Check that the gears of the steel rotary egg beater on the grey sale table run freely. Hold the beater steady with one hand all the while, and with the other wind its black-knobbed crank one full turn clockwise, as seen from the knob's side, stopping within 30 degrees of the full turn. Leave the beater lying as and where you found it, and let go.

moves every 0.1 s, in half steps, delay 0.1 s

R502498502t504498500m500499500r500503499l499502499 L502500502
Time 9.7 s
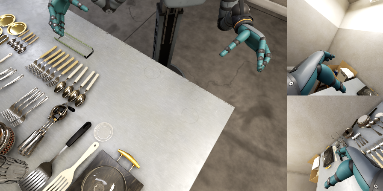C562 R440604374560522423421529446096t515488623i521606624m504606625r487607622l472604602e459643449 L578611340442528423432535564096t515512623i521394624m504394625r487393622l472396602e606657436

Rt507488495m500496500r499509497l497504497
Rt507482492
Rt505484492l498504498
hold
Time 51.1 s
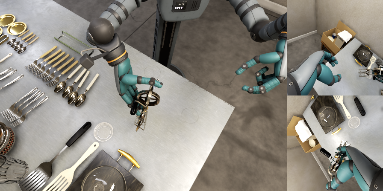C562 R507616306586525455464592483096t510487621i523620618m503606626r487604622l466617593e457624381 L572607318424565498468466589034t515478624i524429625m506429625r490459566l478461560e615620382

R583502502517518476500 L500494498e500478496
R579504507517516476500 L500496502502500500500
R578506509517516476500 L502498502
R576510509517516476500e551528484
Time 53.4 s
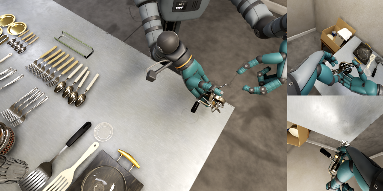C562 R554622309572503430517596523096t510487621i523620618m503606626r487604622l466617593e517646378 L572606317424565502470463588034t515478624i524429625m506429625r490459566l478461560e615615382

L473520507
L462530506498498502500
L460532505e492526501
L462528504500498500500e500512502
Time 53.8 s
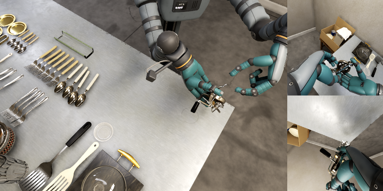C562 R554622309572503430517596523096t510487621i523620618m503606626r487604622l466617593e517646378 L567610318424565501469463588034t515478624i524429625m506429625r490459566l478461560e613620382

L470524503
L484514504500500500500
hold
hold
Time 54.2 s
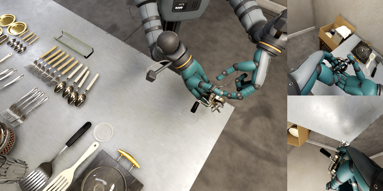C562 R554622309572503430517596523096t510487621i523620618m503606626r487604622l466617593e517646378 L561615318424565500469463587034t515478624i524429625m506429625r490459566l478461560e613622382

L498496500t500497500i500502500m500503500
L498494498t500495500i500504500m500505500
L498494500i500504500m500505500
Lt500496500i500504500m500505500
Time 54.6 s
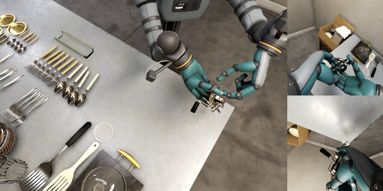C562 R554622309572503430517596523096t510487621i523620618m503606626r487604622l466617593e517646378 L561615317424565501469463587028t515475624i524431625m506433625r490459566l478461560e613622382

Lt500497500i500504500m500505500
Lt500497500i500504500m500505500
Lt500497500i500504500m500505500
Lt500496500i500504500m500505500
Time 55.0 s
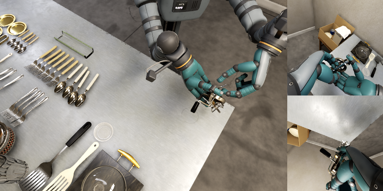C562 R554622309572503430517596523096t510487621i523620618m503606626r487604622l466617593e517646378 L561614317424565501469463587018t515471624i524436625m506439625r490459566l478461560e612622382

Li500504500m500505500
Lt499496500i500505500m500505500
Lt499496500i500505500m500505500
Lt500496500i500505500m500501499
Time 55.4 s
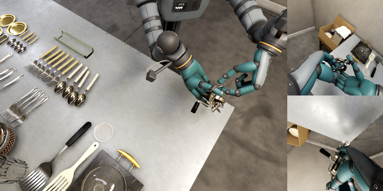C562 R554622309572503430517596523096t510487621i523620618m503606626r487604622l466617593e517646378 L561614317424565500469463587009t515467624i524441625m506444626r490459566l478461560e612622382

Lt500496500i500505500m500500499
Lt500496500i500505500
Lt500496500i500501500
Lt500496500
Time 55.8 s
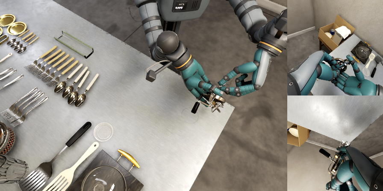C562 R554622309572503430517596523096t510487621i523620618m503606626r487604622l466617593e517646378 L561614317424565500469463587002t515462624i524446626m506444625r490459566l478461560e612622382

L498500504t500495500
Lt501491496i498508497m500505498r500500499l501500499
L498500502t502480491i497514495m499510495r500500497l501500497
Lt504473485i496519492m499514492
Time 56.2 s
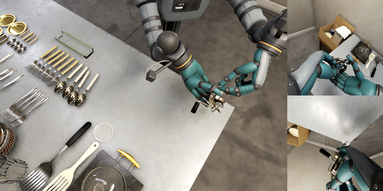C562 R554622309572503430517596523096t510487621i523620618m503606626r487604622l466617593e517646378 L561614317424565500469463587000t515459624i524446626m506445625r490459566l479461559e613622382

Lr500500497l501500497
Rt504495500m500509499r499508498 Lt504473486m499512494r500500497l501499497
Rt510487496m500513497r499513496 Lm497511495
Rt512485495m501513496r498513495 Lr500500497l500500498
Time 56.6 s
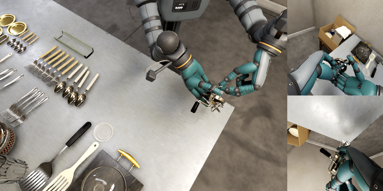C562 R554621309572503430518596522096t511484621i523620618m502610626r487608621l466617593e517646378 L561615317424565500468463587000t515458623i521447625m508447624r490460562l479460555e612622382

R500502502502500500500t510489495m502513495r498513494 Lr500500497l500500498
Rt500495498m502513495r499507497
Rt494496497m501511495r500502500 Lm500512494r500499497l500499498
Rt493498498m500506498r501497502
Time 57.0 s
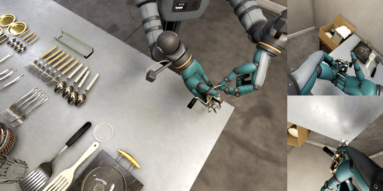C562 R554622309572504430518596523096t521475618i523620618m504627620r485623615l466617593e517645378 L561615317424565500469463587000t513458623i520448625m505447624r490460559l479460553e612622382

Rm500500502r501495503
Rm499495504r501495503 Lr500499499l500499499
Rm499492505r500498501
Rm499487506r500501499
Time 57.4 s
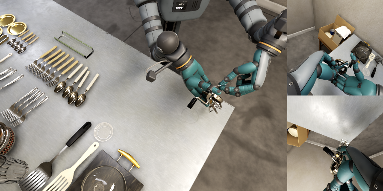C562 R554622309572504430518596524096t515472615i523620618m503628621r487618618l466617593e517646378 L561615317424565500469463587000t513458623i520448625m504447624r490458557l478459551e612622382

Rm500488505r499502498 Lr499499499
Rm501492502
R498496502m501499499r500501500
R491492505m502505496
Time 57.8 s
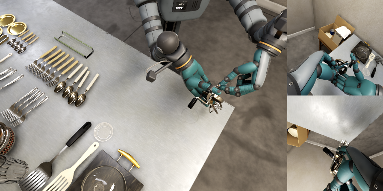C562 R554622309572504430517596524096t515472615i523620618m503618625r486619617l466617593e517646378 L561614317424565500469463587000t513458623i520448625m504447624r490458556l478458551e612622382

R481490510m502506496
R468498522m501508495r500499500
R457510531498498498500m500506497r499498501
R447522526491494495500m499504499r499499500e458538517
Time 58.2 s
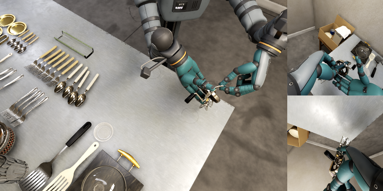C562 R547622313572503431518596523096t515472615i523620618m504628619r486619617l466617593e515648379 L561615317424565501469463587000t513458623i520447625m504447624r489458556l478458551e612622382

R445528514483488492500t500498499m499498502e432546522 Lt505474487
R451532498477482489500t500497499m500496503r500501500e422542525
R460532485474480487500t501499500e425532527
R465530480474480487500e430522524
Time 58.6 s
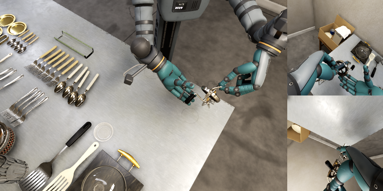C562 R538627314578489439523597512096t515472616i523620618m503626621r486620617l466617593e503656383 L561615317424565501469463587000t513458623i520447625m504448624r489458556l478458551e612622382

R467528480474478487500e436514520
R468526482474478487500e449506514
R470524485474480485500t500499500e473500507 L500498504
R477520491472480487500 L501498506500502500500
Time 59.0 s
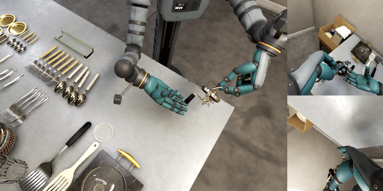C562 R530633310585467459534594496096t516473616i523620618m504625622r486620617l466617593e488659388 L560615317424565500469463587000t513458623i520447625m504448624r489458556l478458551e612622382

R481514496472482487500 L503498508
R484506504472484487500 L503496508500504500500t504474487i499517492m502510495
R489502511472486487500 L503494510500506500500
R492500517475486489500 L502492514500508500500
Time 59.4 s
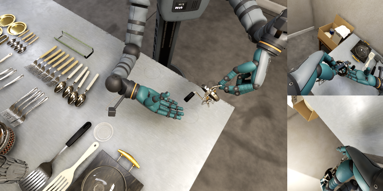C562 R526635310585452478545587481096t517475618i523620618m504625622r486620617l466617593e488659388 L561614318424565503471463588000t514458623i522448625m507447624r489458556l478458551e613622382

R492498519475488489500 L502492516500508500500
R493496523473488489500 L504492516500508500500t503474487i498515493m498512493
R493496527473488489500 L504490518500510500500
R493494529473490489500 L502488518500512502500i496513494
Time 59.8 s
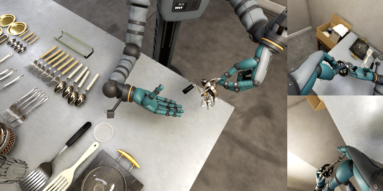C562 R524634315582443495553579470096t517474617i523620618m504625622r486620617l466617593e488659388 L561613321425565507476462590000t514458623i527450625m509447624r489458556l478458551e613621382

R494494531473492489500 L502490518500512502500i494508497m496513493
R494494533473492491500 L504492520500512500500t504474487i494507497m496515492
R492492533471492491500 L505490522498512500500i496510496
R492492535471490491500 L502490520500512500500i496512494m498514492
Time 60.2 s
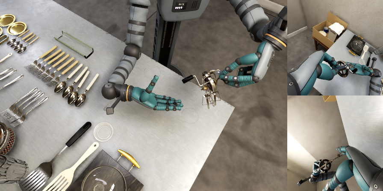C562 R522633322577438513561567458096t517474617i523620618m504625622r486620617l466617593e488661390 L561611325425565514485463591000t512458623i524448625m504447624r489458556l478458551e614621382

R494492535471490493500 L502490520500514500500t508474487i496514493m503510494
R496492535471492493500e488500503 L500490520500512500500m504508495
R496492535471492493500e484500504 L502490520500512500500e510490503
R494492535471490495500e486496500 L502490520500512500500m501513493e515488504
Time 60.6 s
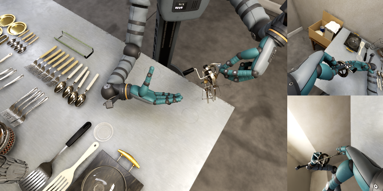C562 R520632330572438532568553449096t517474617i523620618m504625622r486620617l466617593e488661391 L562609329427565521494463592000t512457623i525449625m505446624r489458556l478458551e615620382

R494492533471490495500e484494498 L502492518500512502500e510488503
R496492531471490495500e481492496 L502492516500510502500t508475488m498515492e508490503
R496492531471490495500e479488492 L502492516500510500500e508488501
R495492529470488497500e481484488 L502492516500510500500e508488501
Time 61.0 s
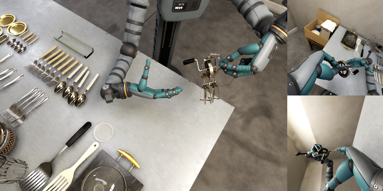C562 R519630337566445551574538444096t517473617i523620618m504625622r486620617l466617593e484661392 L562608333429565528502462593000t513457623i525450625m508445625r489458556l478458551e618617383

R495492525470486497500e482480482 L502492514500508500500e506490501
R496492521471486497500e484476480 L501494512500506500500e502494500
R496494517476488499500e486476480 L501494510500504500500t509474487
R497494512480490498500e490478481 L501496508500504500500
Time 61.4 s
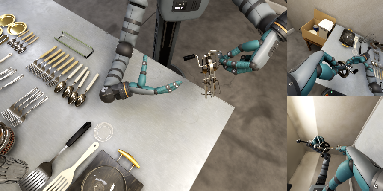C562 R517629343559457568580524445096t517473617i523620618m504625622r486620617l466617593e480657389 L562607335431565532507462592000t512457623i525450625m506446624r489458556l478458551e619615384

R499496510486492500500e492482485
hold
R500498504498500500500
Lt510474487
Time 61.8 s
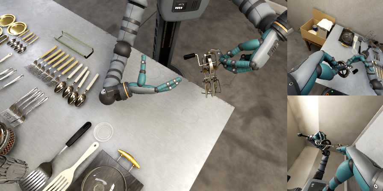C562 R516629344556463574583519447096t517473617i523620618m504625622r486620617l466617593e477654387 L562606336432565533508462592000t512457623i525449625m506446624r489458556l478458551e619615383

hold
hold
hold
R502500504
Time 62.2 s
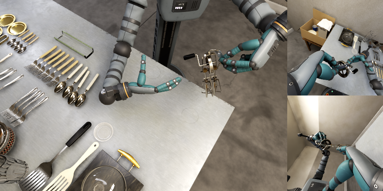C562 R516629344556463574583519447096t517473617i523620618m504625622r486620617l466617593e477654387 L562606336431565533508462592000t513458623i525449625m506446624r489458556l478458551e619615383

R504500504
Lt511474487i495514494
hold
hold
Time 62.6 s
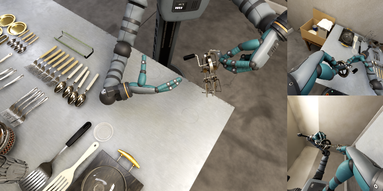C562 R517629344556463574583519447096t517473617i523620618m504625622r486620617l466617593e478655387 L562606336431565533508462592000t513458623i523448625m506446624r489458556l478458551e619615383

Rt505502501i500502499
Rt533524505i501507495m501505498r500502499 Li498517492
Rt559559495i502516488m501514492r499508495l498502498
Rt555591475i503519484m501518490r498516489l497501499
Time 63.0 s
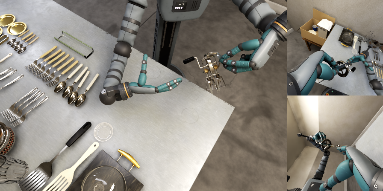C562 R517629344556463574583519447096t537485621i523623616m504628620r486621617l466617593e478655387 L562606336431565533508462592000t514458623i521448626m506447624r489458556l478458551e619615383

Rt515602456i503520481m500518488r497519485l496503496
Rt485576462i502510489m500512490r498516486l496505494
Rm500509491
Rt487513493i500499501m500504496
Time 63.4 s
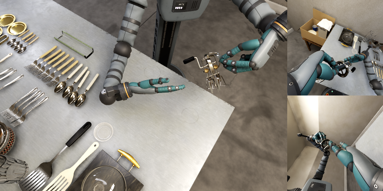C562 R517629344556463574583519447036t569595578i527643597m504649607r483642600l462620589e478655387 L562606336431565533508462592000t514458623i521448626m506447624r489458556l478458551e619615383

Rt494498507i501492508m500482512r500492507l499500499
Rt491489514i502482516m500425520r503446523l502476516
Rt482483517i503478517m501393484r506403499l511433512
Rt475484512i501477515m501414448r507409456l517419479
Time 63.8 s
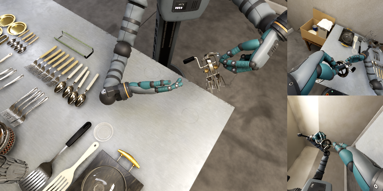C562 R517629344556463574583519447000t552591590i529627612m504577622r483587621l465594603e478655387 L562606336431565533508462592000t514458623i521448626m506447624r489458556l478458551e619615383

Rt481490505i500484509m501462446r507449442l513443453
Rt490493501m500494473r502490462l508481458
Rt496497500i500496502r499500486l503499484
Rt498497501i500498501m500501494r500501494l501501495
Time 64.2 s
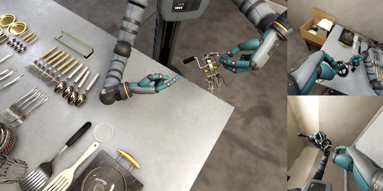C562 R517629344556463574583519447000t533580594i529612621m505539569r490537563l478537558e478655387 L562606336431565533508462592000t514458623i521448626m506447624r489458556l478458551e619615383

R501496508502502500500t500498501m500501495l500501497
R504494518506506501500t501498500
R507490527510510503500t500499500e474522539
R508484537515514504500t500500499e464524555
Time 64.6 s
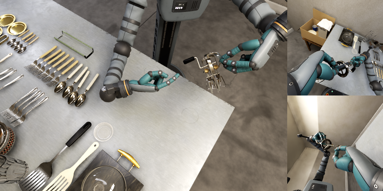C562 R517628346559461571581521445000t533578595i529610621m505540564r490538559l478538555e477657389 L562606336431565533508462592000t514458623i521448626m506447624r489458556l478458551e619615383

R511482545519516504500
R513482547519516504500
R523480540515514504500 L502498504
R535476528508508503500
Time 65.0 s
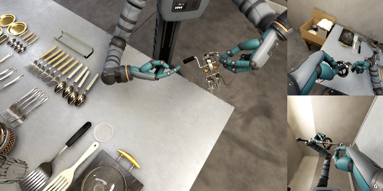C562 R520624355568455558573532439000t532578594i529610622m505540564r490538559l478538554e470663404 L562606336431565533508462592000t514458623i521448626m506447624r489458556l478458551e619615383

R542476517
R539478510
R525484507500500498500
R507490505501500494500
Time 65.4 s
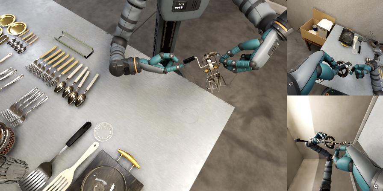C562 R529619357569454555571534439000t532578594i529610622m505540564r490538559l478538554e471665407 L562606336431565533508462592000t514458623i521448626m506447624r489458556l478458551e619615383

R496492502503500492500
R494490499505500487500 Lt509474488
R494488497506500485500
R494486497508502485500
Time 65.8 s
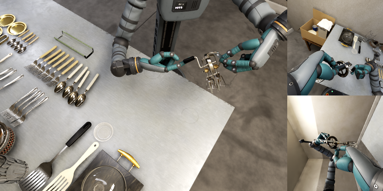C562 R528617357565447554574529439000t532578594i529610622m505540564r490538559l478538554e473666407 L562606336431565533508462592000t514458623i521448626m506447624r489458556l478458551e619615383

R493484495508506483500
R495482493510508483500
R497480490512510484500
R501482488515514486500
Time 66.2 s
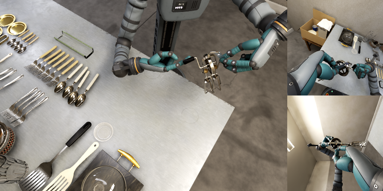C562 R526613355560435546574525438000t532578594i528610622m505540564r490538559l478538554e476668409 L562606336431565533508462592000t514458623i521448626m506447624r489458556l478458551e619615383

R504484485515516488500
R506486483513516490500
R508488483513518494500
R512490482514518498500
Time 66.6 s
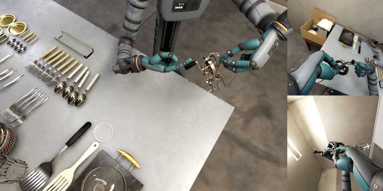C562 R527610350559426531569526432000t532578594i528610622m505540564r490538559l478538554e479670412 L562606336431565533508462592000t514458624i521448626m506448624r489458556l478458551e619615383

R514492482514518502500
R516494482515518506500 Lt508473487m499510494
R516498482513518509500
R518500484511518511500
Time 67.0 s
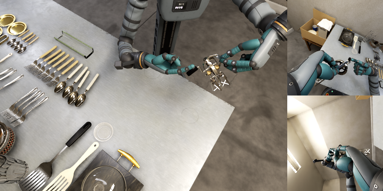C562 R530608345564425514558535426000t532578594i529609622m505540564r490538559l478538554e478670414 L562606336431565533508462592000t514459624i521447626m506449623r489458556l478458551e619615383

R520504486510516515500i500501499
R521506488508514517500 Lm500509496
R519508490506512519500
R521512492505510522500
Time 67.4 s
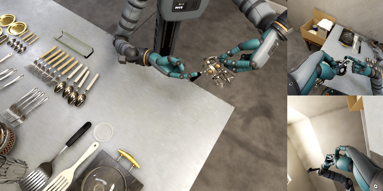C562 R535609340573432501544546423000t532578594i529609621m505540564r490538559l478538554e473668414 L562606336431565533508462592000t516459624i521447626m506449623r489458556l478458551e619615383

R519514494504506520500 Lt505473486i498518491m498509494
R516512498504504518500
R512510501502502514500 Lt503473487i497517493m499507496
R508508503501500510500 Li495510496m502503499
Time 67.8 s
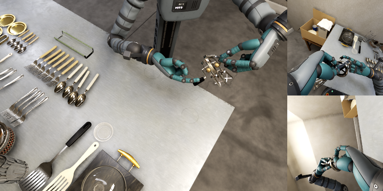C562 R539613339582443496533554422000t532578594i529610621m505540564r490538559l478538554e467664411 L562606336432565533508462592000t517460624i527449625m503450623r489458556l478458551e619615383

R504504502501500506500
Li496513494m500509495
Lt503476488i496515493m499512493
R500500504
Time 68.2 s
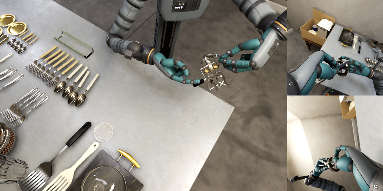C562 R540614338584446496531555423000t532578594i529610621m505540564r490538559l478538554e466663410 L562606336431565533508462592000t516457623i524446626m505447624r489458556l478458551e619615383

Lm501510495
Lt504474487i495513494m501508496
R502500502i500500501 Li495512495
R504504502500496498500 Lm500510495
